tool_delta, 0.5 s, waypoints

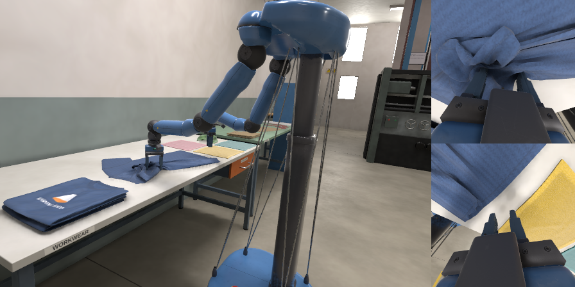R -16 379 1768, 0 100 0, -29 0 96, 28. L -307 444 1396, 0 100 0, 96 0 28, 62. Base. Camera 1266, 1 20 98, 100 -7 0

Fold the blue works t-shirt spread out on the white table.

R500500500 L516470445508506513500 B500500500
